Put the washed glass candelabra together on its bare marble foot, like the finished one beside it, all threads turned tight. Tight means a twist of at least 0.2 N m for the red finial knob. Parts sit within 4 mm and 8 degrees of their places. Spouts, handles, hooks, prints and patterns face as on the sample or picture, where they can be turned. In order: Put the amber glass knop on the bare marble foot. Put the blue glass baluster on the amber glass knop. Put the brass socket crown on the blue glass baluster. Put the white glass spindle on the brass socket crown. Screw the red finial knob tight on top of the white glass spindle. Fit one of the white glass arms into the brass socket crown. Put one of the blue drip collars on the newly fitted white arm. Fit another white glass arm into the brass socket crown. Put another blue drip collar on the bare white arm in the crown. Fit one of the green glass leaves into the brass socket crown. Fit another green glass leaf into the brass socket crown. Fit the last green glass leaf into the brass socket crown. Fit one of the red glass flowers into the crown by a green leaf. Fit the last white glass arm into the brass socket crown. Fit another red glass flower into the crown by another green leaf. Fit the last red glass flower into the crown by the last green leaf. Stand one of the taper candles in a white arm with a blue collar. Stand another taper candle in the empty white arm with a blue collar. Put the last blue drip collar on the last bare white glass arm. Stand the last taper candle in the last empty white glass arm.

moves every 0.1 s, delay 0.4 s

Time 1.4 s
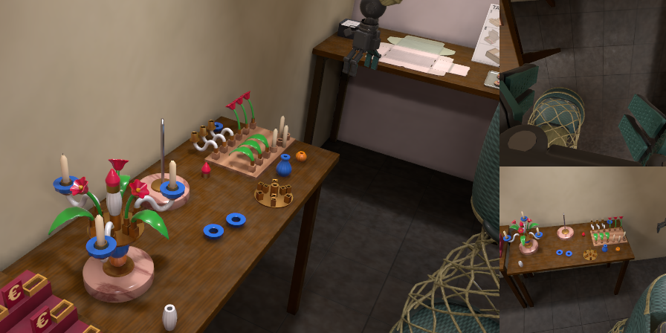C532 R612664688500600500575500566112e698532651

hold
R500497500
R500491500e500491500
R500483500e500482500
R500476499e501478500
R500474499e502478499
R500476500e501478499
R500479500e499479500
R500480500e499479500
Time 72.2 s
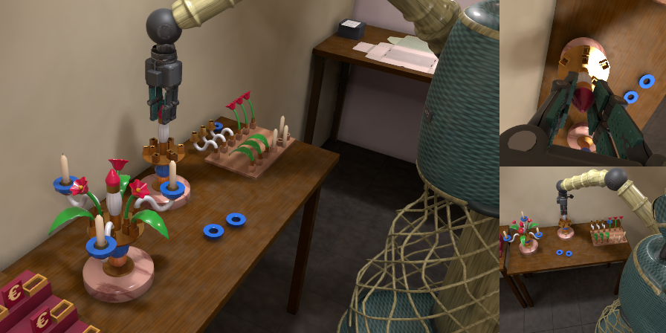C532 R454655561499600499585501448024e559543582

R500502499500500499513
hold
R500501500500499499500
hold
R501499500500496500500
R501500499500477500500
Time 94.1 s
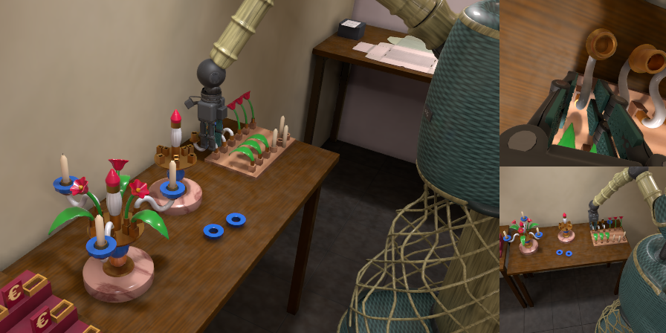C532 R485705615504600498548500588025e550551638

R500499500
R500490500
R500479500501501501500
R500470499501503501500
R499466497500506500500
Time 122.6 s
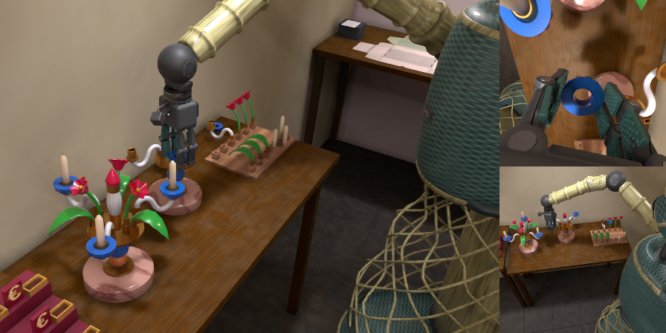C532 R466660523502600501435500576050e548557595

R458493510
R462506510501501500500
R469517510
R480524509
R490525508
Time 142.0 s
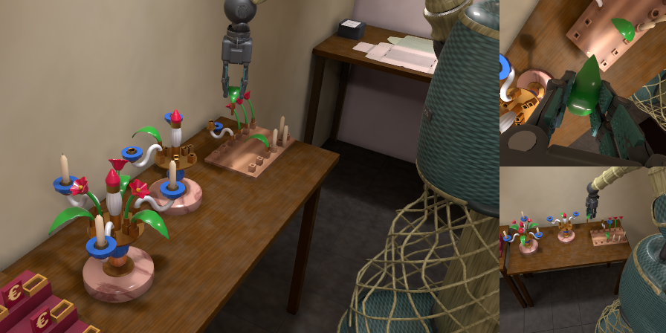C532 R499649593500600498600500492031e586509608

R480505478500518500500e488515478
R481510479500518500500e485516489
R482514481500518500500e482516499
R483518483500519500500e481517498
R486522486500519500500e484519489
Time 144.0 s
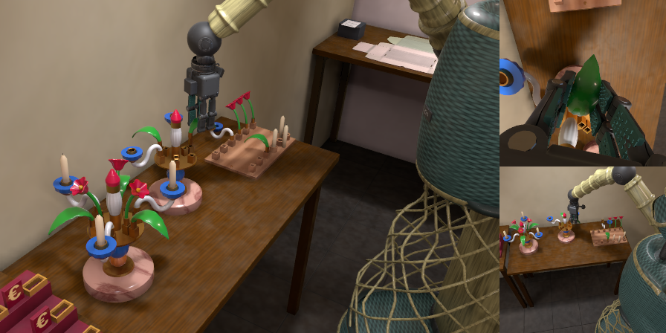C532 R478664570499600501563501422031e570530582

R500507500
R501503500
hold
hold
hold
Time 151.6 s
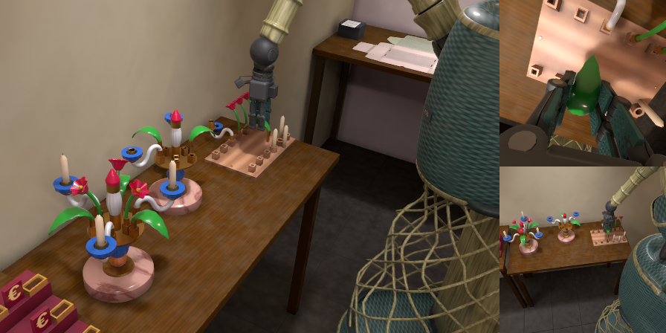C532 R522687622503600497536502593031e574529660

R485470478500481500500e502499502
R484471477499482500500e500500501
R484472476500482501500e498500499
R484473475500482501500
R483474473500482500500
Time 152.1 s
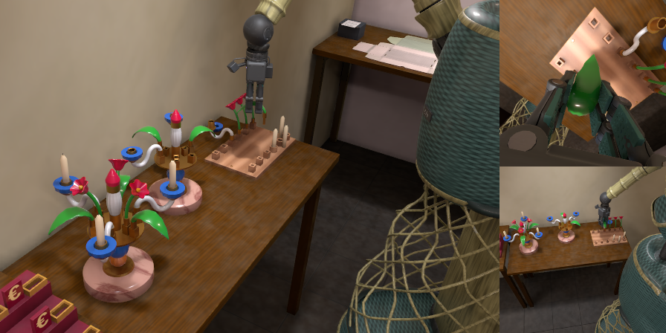C532 R515668612503600499501501600031e580526665

R483476472500482500500
R482478471500482501500
R482479471500482501500e489506490
R481481470500482501500
R480483469499482501500
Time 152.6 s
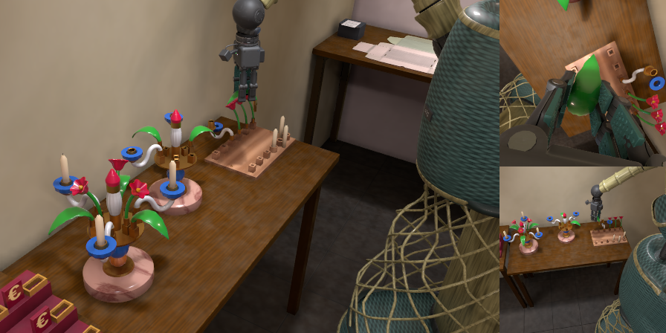C532 R507653598503600500466501594031e579526664

R479485468499482500500
R479488468500481500500
R479490467500481501500e481513482
R478493467500482501500
R478496468499482501500
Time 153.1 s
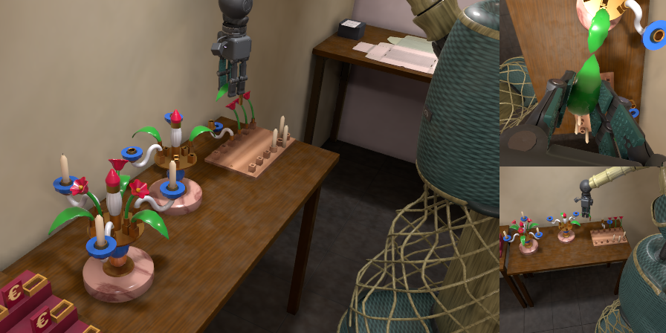C532 R497642581502600501436501577031e573529656

R478499467499482501500
R477503467500482501500
R477506467500482501500e479522477
R477511468499482501500
R477515471499482501500
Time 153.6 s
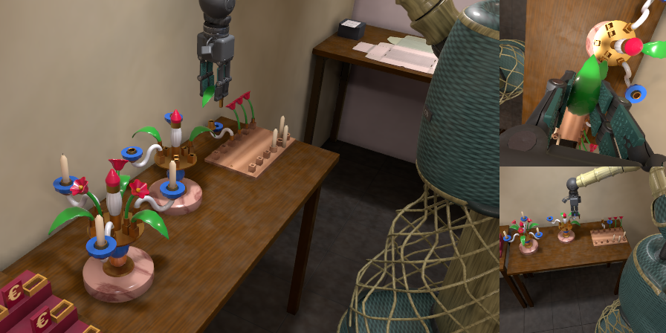C532 R485638563501600501413501549031e562536645

R479520473499482501500
R481524475499482502500
R484530480499482502500
R487532485499482501500e485529489
R492529491500486501500e488525495
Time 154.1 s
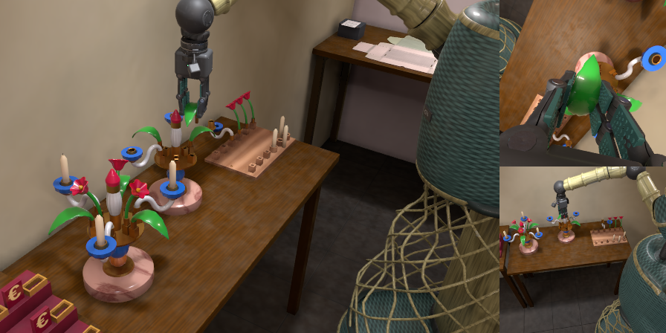C532 R473643545501600501401500517031e551548630

R497523496500490501500e493516499
R500512499499494501500
hold
R500499501500500500500
hold
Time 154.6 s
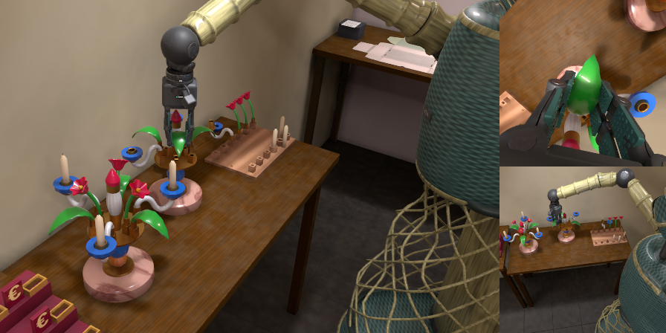C532 R466659536499600500401499486031e543563621

R500501499
R499506500501500500500
R498511500
R499512500501501500500
R500510500
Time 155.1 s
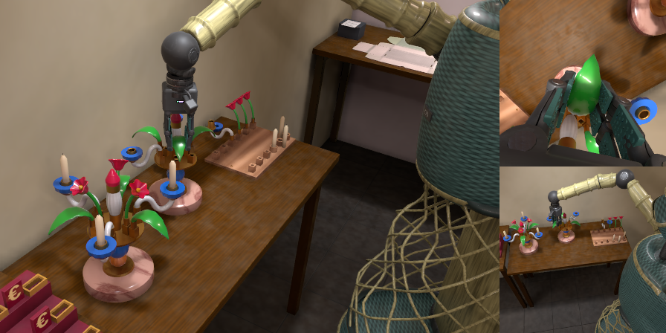C532 R466661536499600500402499482031e542565622

R501509500
R501511500
R500511500
R500509500
R500505500
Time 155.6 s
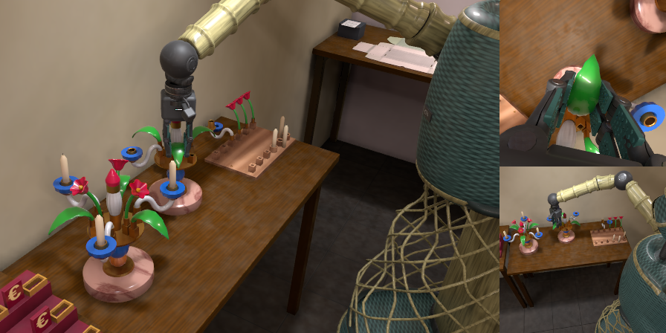C532 R466666536499600501401499483031e541567620

hold
hold
R500500500500500500514
hold
hold
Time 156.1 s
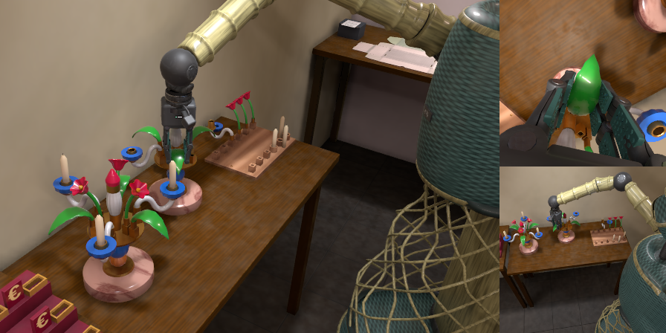C532 R466670536499600501401499483031e540570619

hold
hold
hold
R501489500
R501477500e504490504
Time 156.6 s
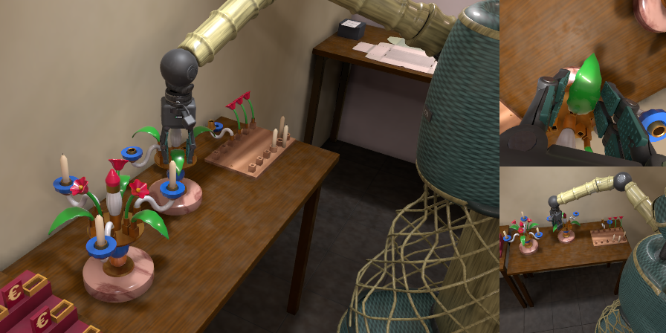C532 R466671536499600501401499483046e540570619

R504468501501497501500e506485505
R509466504502495501500
R519466514504493500500
R528469525505491500500
R533476535505490501500e520470535
R533483542505489501500e521474541
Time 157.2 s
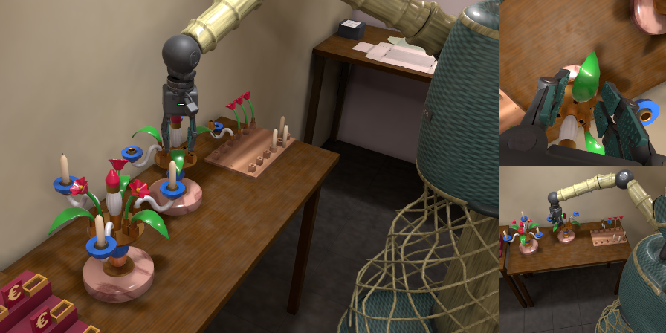C532 R467660537498600502402498480046e542565621

R531491545505489501500e522478540
R529495547505489501500e523481540
R528498549505489501500e523485540
R526501551505490501500e523488540
R524504551505490501500e523491540
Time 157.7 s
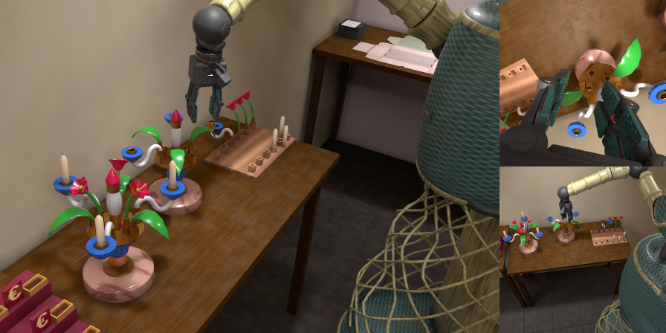C532 R482647554494599510407498463046e551549636

R523506552505489502500e524494540
R521507551505489502500e525496540
R520509552505490502500e525499539
R519511552505490503500e526501540
R518512552505490503500e527503540
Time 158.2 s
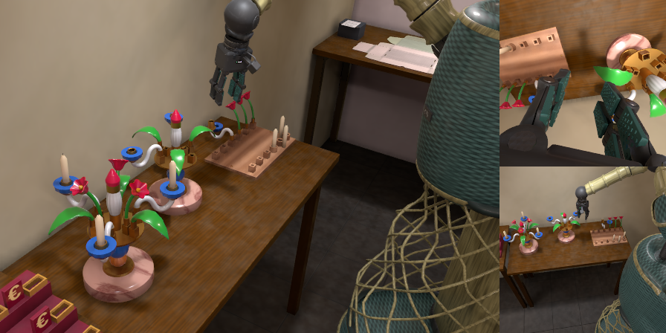C532 R495647582487598516417498444046e564541659

R516513552504489503500e528506540
R514515552504489503500e528509539
R512517552504490503500e528512538
R510520551504490504500e528516538
R507524549504490504500e526520536
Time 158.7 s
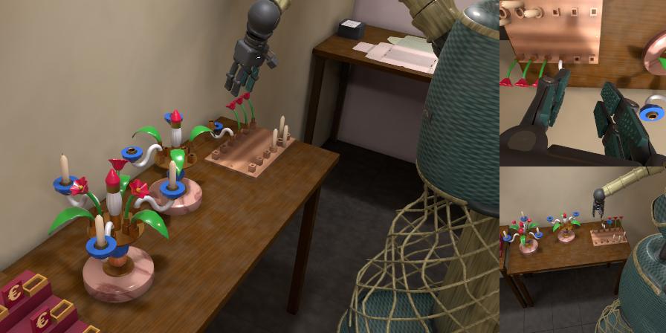C532 R505653611477595521430499429046e578540682

R504527545504490504500e522522532
R500526533503491503500e513519522
R496523520502494502500e504515513
R496514508
R499504501501499501500
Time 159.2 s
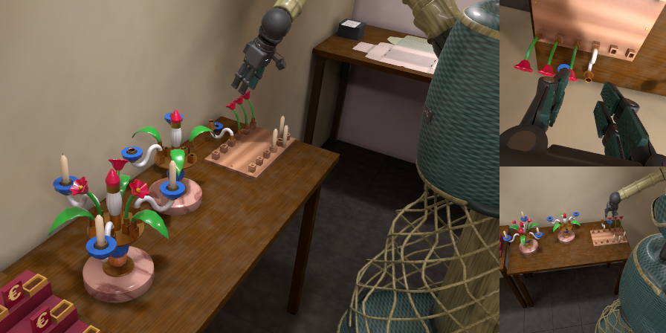C532 R509664639466592521446499416046e592549705

R500498499
hold
hold
hold
hold
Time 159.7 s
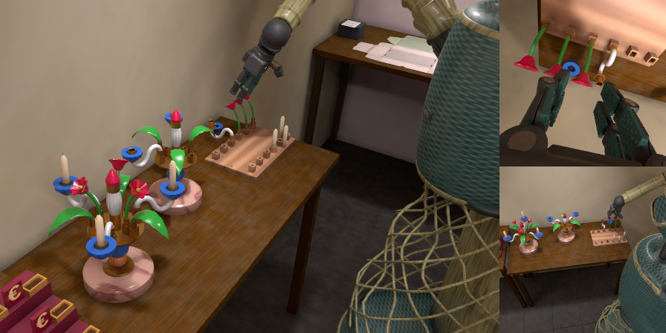C532 R508673647462590520453500412046e595555712

R500500499
hold
hold
hold
hold
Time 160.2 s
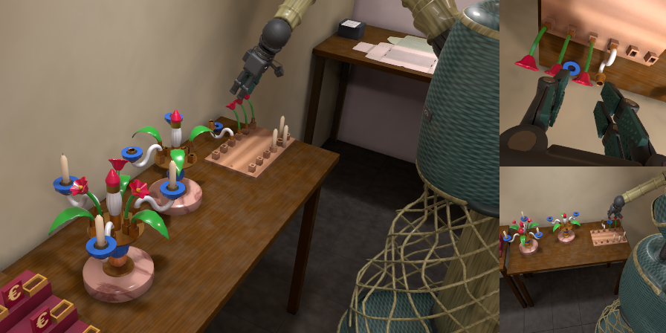C532 R508672647462590520453500412046e595555712

R496508501500501500497
R492516503501501500500
R492518504
R494516503
R495514503e492509500
R494513503e493510500
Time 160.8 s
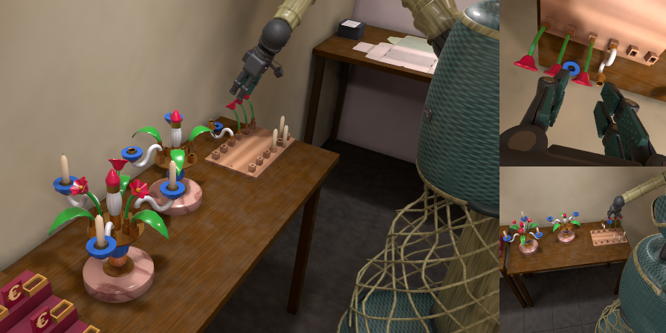C532 R507674647462590520453500412044e594556711

R494514503e493509500
R495514503e492508498
R495513503e492507498
R496512502e493507498
R497507501e496505499
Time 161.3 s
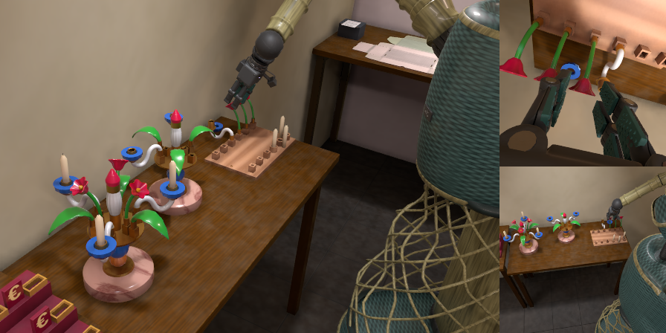C532 R503683649462590521452501412043e589560709

Re499502500
hold
hold
hold
hold
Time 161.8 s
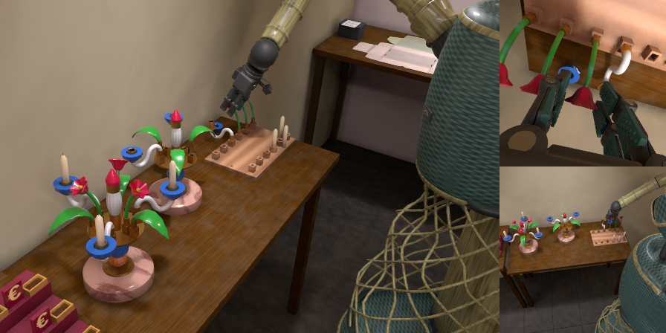C532 R500690651462590521452501412043e585563708

R500499500500500500460
R500499500500500500460
R500500499500500500460
R500500499500500500490
R500500499500500500490
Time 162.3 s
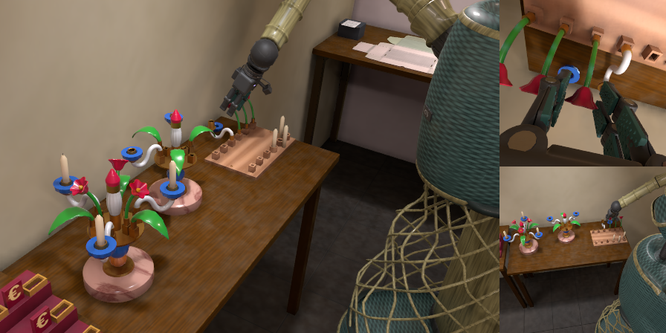C532 R500689651462590521452501412043e585563709

R501500500500500500490
R501495500
R500485500
R499475498e510489501
R499468496e512487501
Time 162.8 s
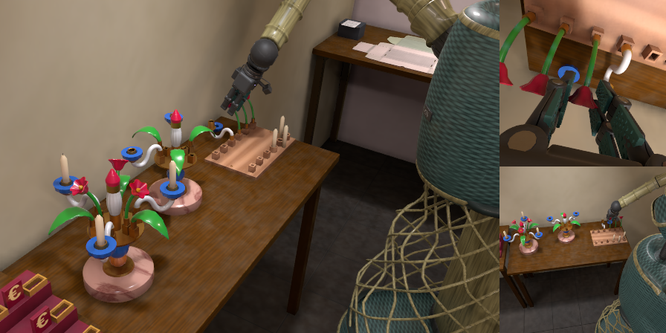C532 R500689651462590521453501412031e585563708

R496464491e508483496
R489461482501499500500e501479488
R483460472501498500500e493478481
R480462467500498500500e489480477
R477465466500498501500e486482475
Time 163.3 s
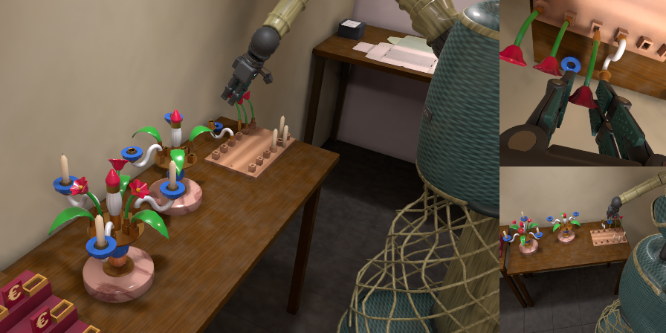C532 R500678650462590521452500412031e589559709

R476469465500498501500e483484473
R474471464500498501500e482486471
R473473463e481489471
R473474462500498501500e480491470
R472475462e480491469
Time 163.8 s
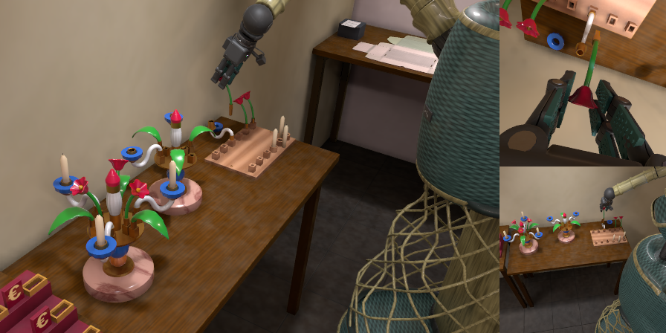C532 R490658634460590520455501410031e586548699

R472478462500498501500e479495468
R471481461e479497467
R470483459500498501500e478498465
R470484458500498501500e478500464
R471488458500498501500e478503463
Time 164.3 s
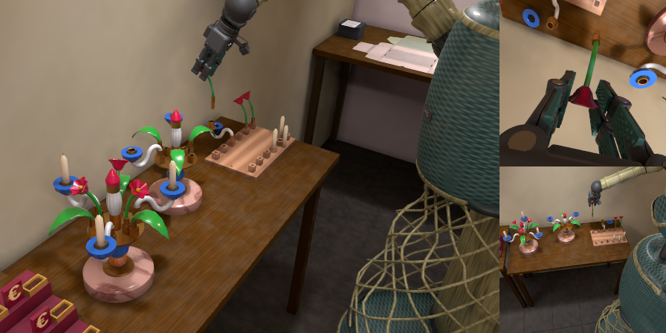C532 R476643613459589520458501409031e576542682

R472491457500498501500e478505462
R473497456500498501500e477508461
R475501454500498502500e478510461
R478509455500498502500e478513462
R482517457e479516463
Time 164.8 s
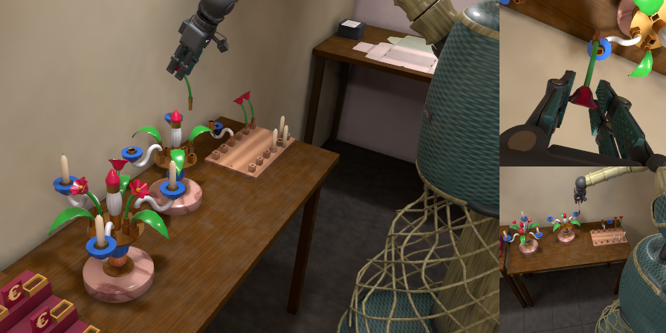C532 R460635590458589518461501408031e564541661

R488523467500498501500
R495525479
R499518491
R501508498
R500501500
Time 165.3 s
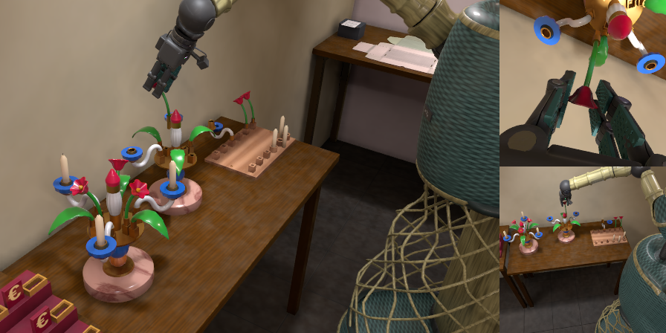C532 R449640565457589517464501407031e553548639

hold
hold
hold
R501499501
hold
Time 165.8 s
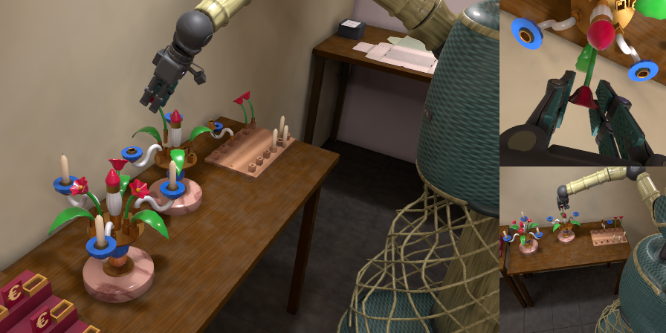C532 R448646561456588517465500406031e550552633

R501499501
R501499500
hold
hold
R499506500
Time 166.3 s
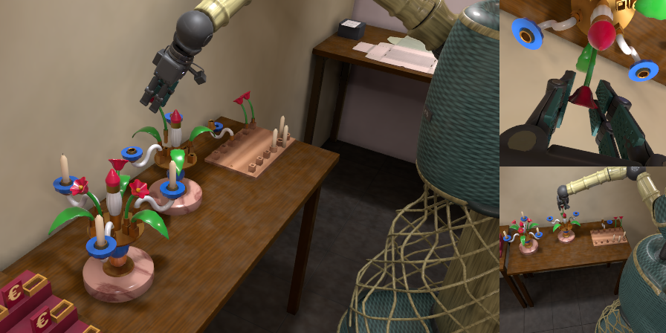C532 R448646562456588517465500406031e550552634

R499512501501499501500e496507500
R499513500
R500510500
R501510500
R501511500
R500512500
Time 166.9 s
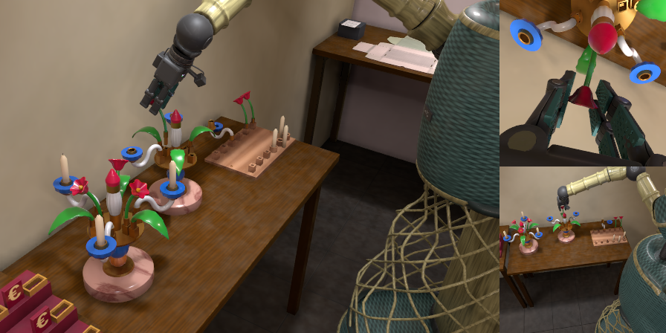C532 R448648562456588517465501406031e549553634

R500510500
hold
R500500500
hold
hold
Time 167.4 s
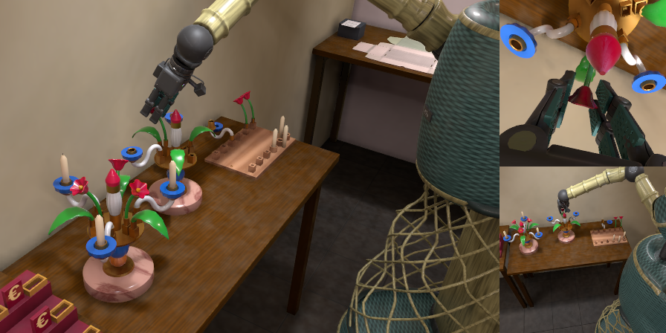C532 R448655562455588517466501406031e548555633

R500500500500500500512
hold
hold
hold
hold
hold
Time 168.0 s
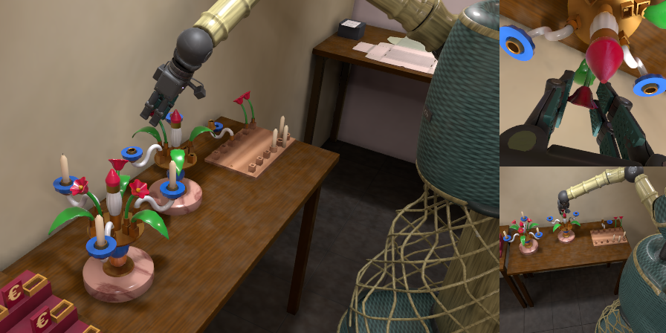C532 R448656562455588517466501406041e547556633

R505490497
R510480495e507488503
R514473494e509485504
R515473496500501499500e510484504
R517471502499501497500e512483510
R521471509498501495500e514484519
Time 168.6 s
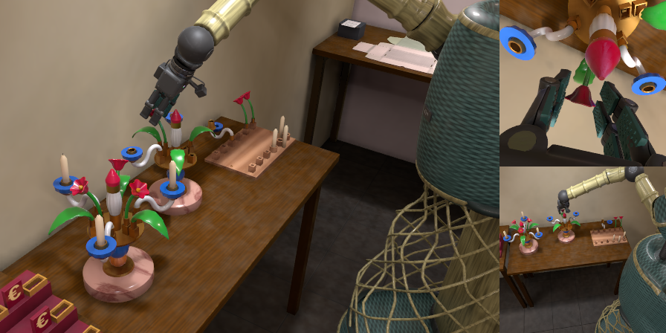C532 R449653561455588517466501406043e548554633

R526476523498502494500e517486531
R530484536497502493500e519489542
R530495544497502493500e520494547
R530504548497502492500e520500549
R528512547497502492500e518506547
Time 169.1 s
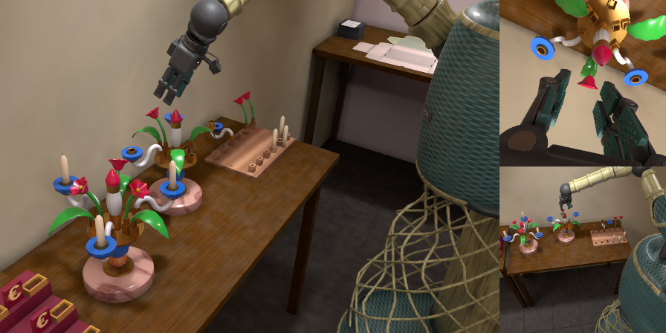C532 R459638563459590516464501407043e554545638

R526516546497502492500e517509545
R525521547497502492500e516512544
R524525546497502492500e516515542
R523527543496502493500e515517538
R521529542496502493500e515519537
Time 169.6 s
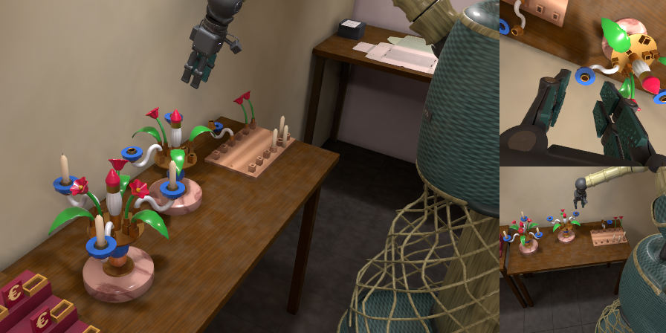C532 R474639588472595512461500408043e564543663

R520530541497502493500e513521534
R520533540497502492500e512523532
R518535539497503493500e512524529
R517537537497502493500e511524527
R516540534497502493500e509525524
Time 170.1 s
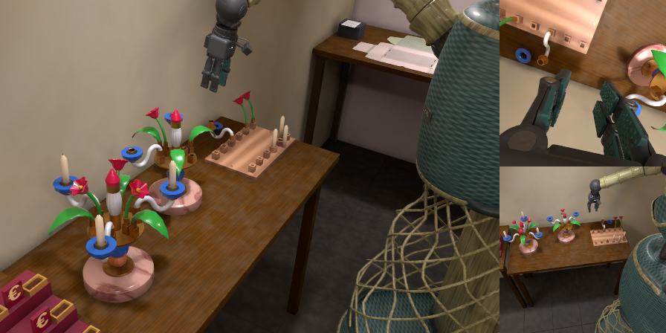C532 R486653613485599506458500409043e572551686

R514540530496502494500e506526520
R510537520497501495500e502522513
R506529511498501496500e498516506
R502515504
hold
